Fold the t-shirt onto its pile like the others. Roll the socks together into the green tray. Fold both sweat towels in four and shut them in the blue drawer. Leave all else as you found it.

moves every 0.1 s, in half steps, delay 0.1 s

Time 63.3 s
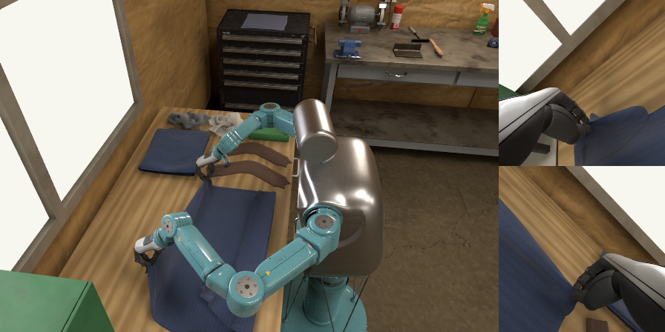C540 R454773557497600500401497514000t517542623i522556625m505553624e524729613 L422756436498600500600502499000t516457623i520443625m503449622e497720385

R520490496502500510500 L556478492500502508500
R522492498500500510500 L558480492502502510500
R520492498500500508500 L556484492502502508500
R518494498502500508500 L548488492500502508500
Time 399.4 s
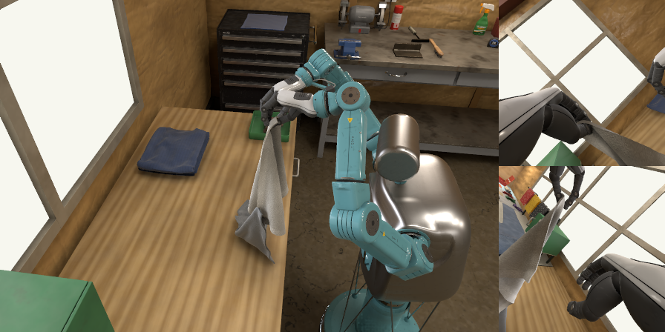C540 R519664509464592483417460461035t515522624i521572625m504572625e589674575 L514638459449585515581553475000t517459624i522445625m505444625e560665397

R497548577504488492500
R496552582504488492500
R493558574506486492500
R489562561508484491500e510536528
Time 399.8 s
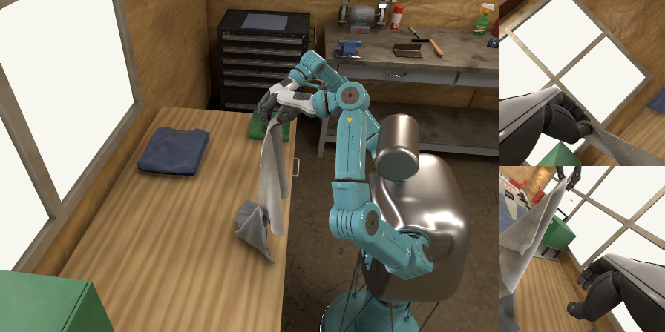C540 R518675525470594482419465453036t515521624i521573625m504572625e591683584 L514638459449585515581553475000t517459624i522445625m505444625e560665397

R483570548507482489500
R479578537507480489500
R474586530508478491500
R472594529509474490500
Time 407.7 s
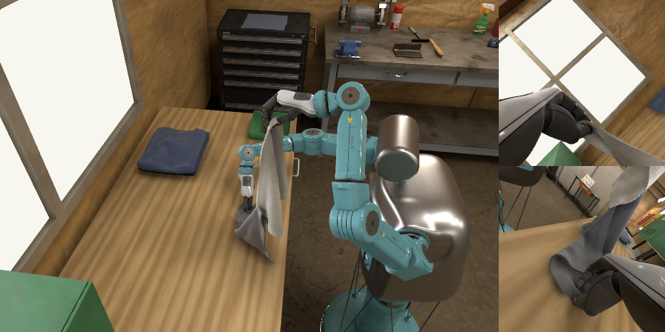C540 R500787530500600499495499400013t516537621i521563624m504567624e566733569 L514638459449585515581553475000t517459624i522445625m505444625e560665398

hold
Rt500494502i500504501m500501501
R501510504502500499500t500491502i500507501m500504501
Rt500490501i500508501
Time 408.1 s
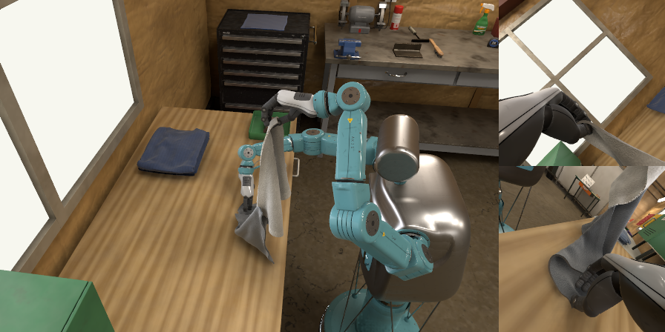C540 R500787530499600499495499400017t515533623i521563624m504566624e566733569 L514638459449585515581553475000t517459624i522445625m505444625e560665398

Rt500489501m500505501
Rt500490501i501506501m500504501
Rt500493501i501503501m500502501
R501510502t500500501i500501501m500501501
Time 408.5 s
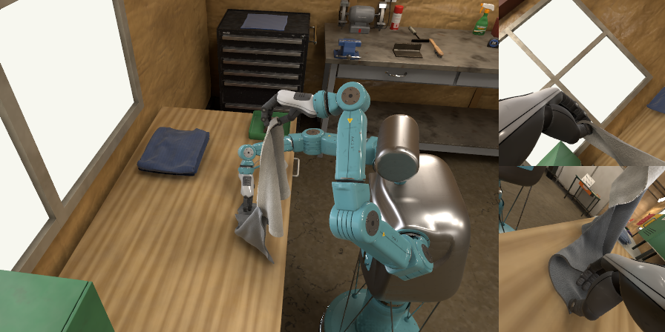C540 R500787530499600500494500400029t515525623i521569625m504569625e566733569 L514638459449585515581553475000t517459624i522445625m505444625e560665398

Rt501510499i500495500m500498500
Rt501518496i499490498m500495499
Rt502527491i499484495m500491497
Rt502520493m500492498
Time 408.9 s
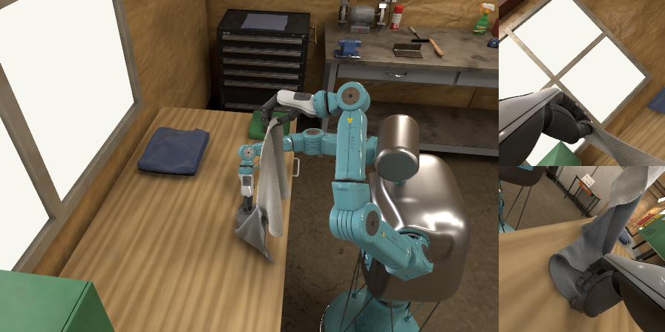C540 R500787530499600500495500400014t516536622i521563624m504566624e566733569 L514638459449585515581553475000t517459624i522445625m505444625e560665398

Rt501510497i500492498
Rt501506498i500495499
R501508502t500503500i500496500
R503510501t500499501i500498500m500498501
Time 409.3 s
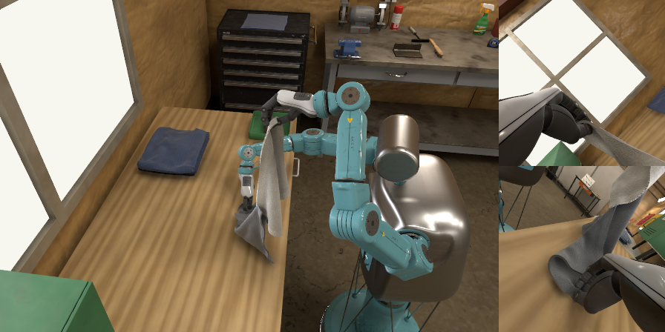C540 R500787530499600500494500400002t517543620i520559623m504562623e566733569 L514638459449585515581553475000t517459624i522445625m505444625e560665398

Rt499496502i500500501m500499501
Rt499495502i500501501
Rm500500501
Rt499494502i501503501m500501501
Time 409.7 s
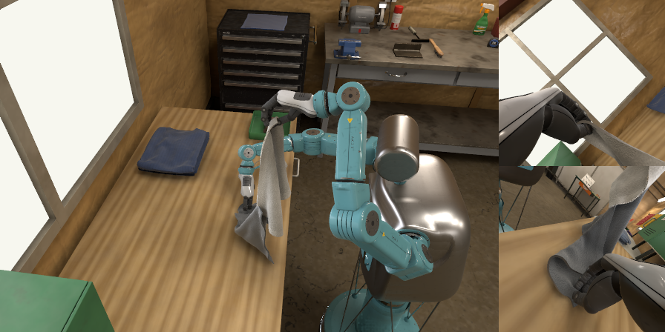C540 R500787529499600500494499400004t516540622i520558624m504561624e566733569 L514638459449585515581553475000t517459624i522445625m505444625e560665398

Rt499491503i501503502
Rt499490503i501504502m500501502
R501510504t499495502i500502501m500499501
Rt501505499i500498499m500499500
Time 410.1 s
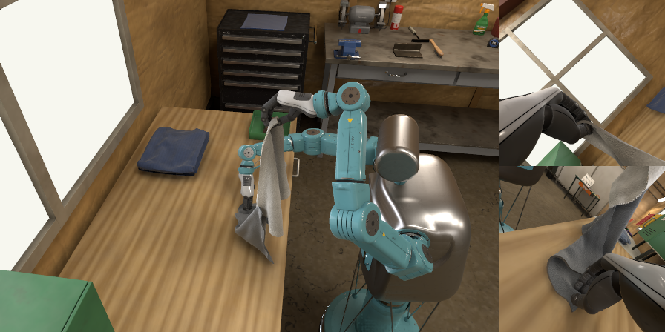C540 R500787530499600500494500400010t515536624i521559625m504561625e566733569 L514638459449585515581553475000t517459624i522445625m505444625e560665398

Rt502515495i499492497m500496498
Rt502518494i499490497m500495498
Rt502520491i499488495m501493497
Rt503523489i499485494m501493497
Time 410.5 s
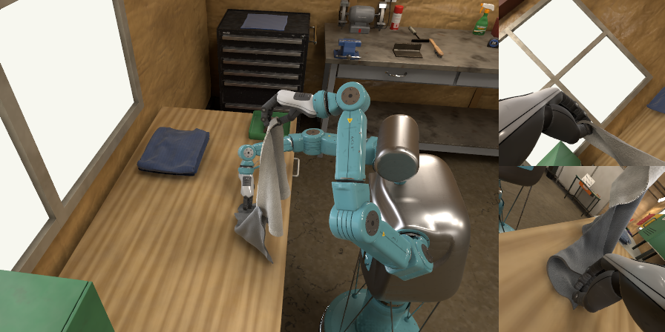C540 R500787530499600500494500400002t516541622i520556624m504559624e566733569 L514638459449585515581553475000t517459624i522445625m505444625e560665398

Rt504529484i499481491m501491496
Rt504530483i500480490m500491496
Rt504531483m500490496
Ri495481491m500490496
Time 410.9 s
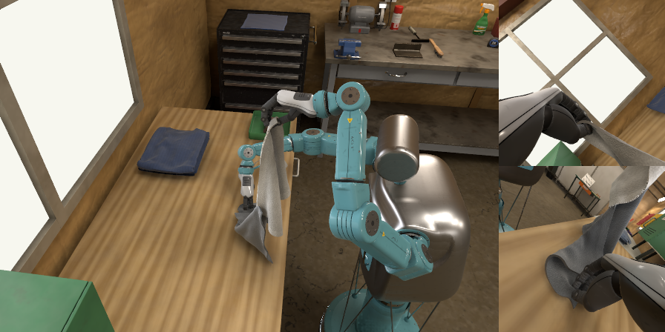C540 R500787530500600500494500400000t517542622i523555624m504558623e566733569 L514638459449585515581553475000t517459624i522445625m505444625e560665398

Ri498479490
Rt505531483m501489496
hold
hold
Rt504532482
Ri497478490m501489495
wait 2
R501512502t504533482i498478489
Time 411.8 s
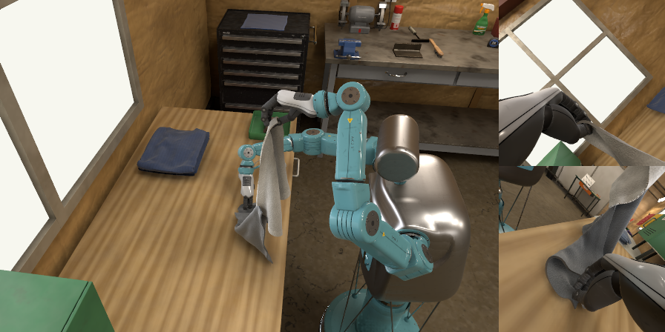C540 R500787530499600500494500400000t516542623i521555624m504556624e566733569 L514638459449585515581553475000t517459624i522445625m505444625e560665398

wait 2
R502506506i498477489m501489495 L493504498502502499500
R501500510500502500500 L488510496505502496500
R500486519497504499500t504533481m501488494 L480520490509502495500
R500470525496506499500t504534481 L476528485513504494500
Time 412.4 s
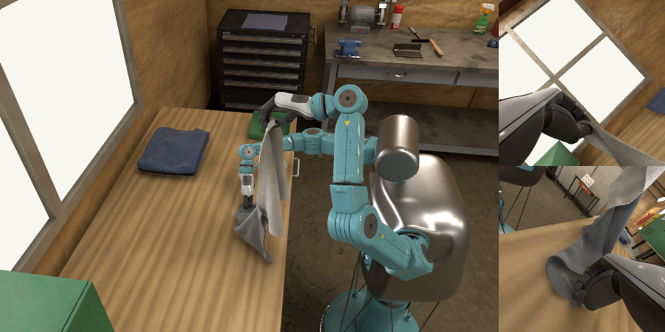C540 R500786531500600499494499400000t516542623i522555625m505557625e567733569 L512639458451585518582552476000t517459624i522445625m505444625e560666397

R500458532492506501500 L468536479516506490500
R500458536492508501500i497477488 L464540476518508490500
R500464542492510501500 L463544477516506490500
R501470546492510501500m500487494 L464544476516506490500
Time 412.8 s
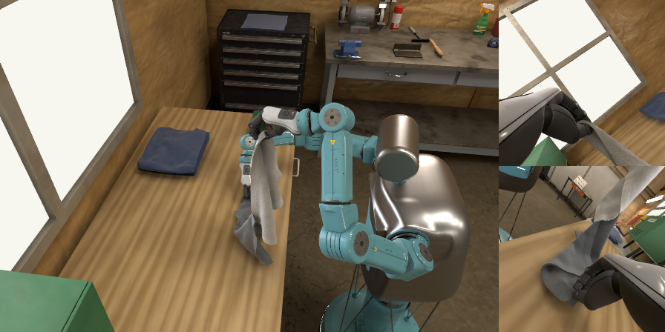C540 R500778538499600494488494401000t516542623i522555625m505557625e569731573 L506647454457585530584550478000t517460624i522445625m505444625e555674390

R501476548492510501500 L467546477516506490500
R501478548492510501500i497476488 L466546475516506490500
R501480548494512500500 L466546475516506490500
R503478552494512500500 L467546477516506492500e493548462
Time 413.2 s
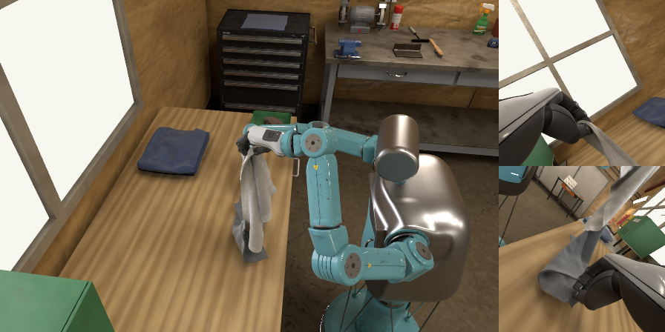C540 R500773547498599488481488403000t516542623i522555625m504556625e572730578 L499656450464584541586547480000t517460624i522445625m506444625e551684383

R503480554492512503500 L470548479515506493500e498544463
R502480554492514503500t505535480 L470548479514506491500
R502484556492514503500e515490518 L469550477514506491500
R502484556492514503500 L469550477514506491500
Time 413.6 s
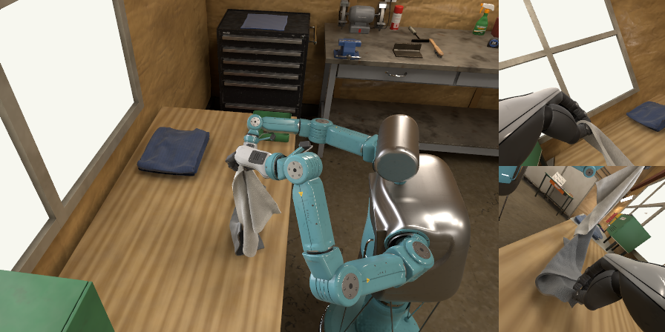C540 R500769558495598483472483406000t516542623i521555625m504556625e575729582 L493666446471581551588543481000t517460624i522445625m506444624e550694375

R503486560494516502500 L471548476514504491500
R504486562494516502500 L471548478514504491500
R505488564493516504500 L472550480513504494500
R505490566493516504500 L473552477513504494500
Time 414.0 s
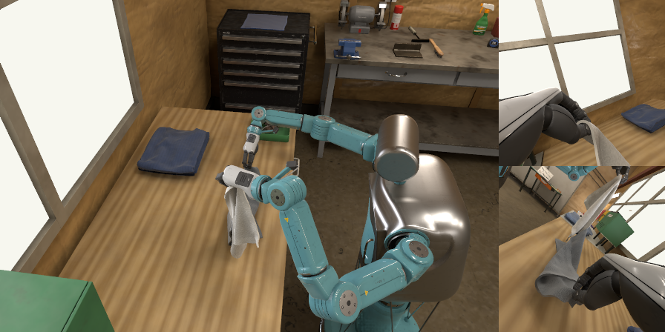C540 R501766571491597479462478410000t516542623i521555625m504557625e578727585 L487677441478577560590540482000t517460624i522445625m506444624e550703370

R505492566495516504500 L474552479513504494500
R504492568495518504500 L474550479513506494500
R503496564494516502500 L478548480511504494500
R504498556494514502500 L482540483509502495500
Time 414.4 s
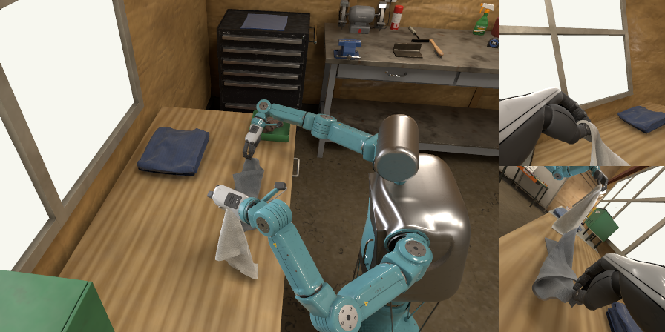C540 R502764585486596476452472417000t516542623i521555625m504557625e579726586 L482687437483572568591538483000t517460624i522445625m506444624e551712366

R504498537499510503500e472482474 L487530487505502496500
R504500524501508502500e476486479 L494518494503502497500
R503502509e485492486 L497506499
Re492498494 L497504499
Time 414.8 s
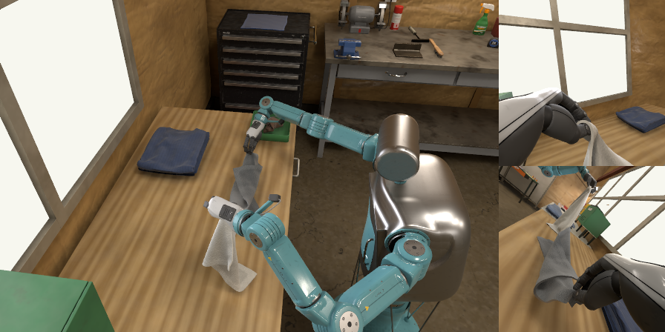C540 R503764592483595475447470421000t516542623i521555625m504557625e574722580 L480693435486570571592536483000t517460624i522445625m506444624e552717364

hold
hold
hold
hold
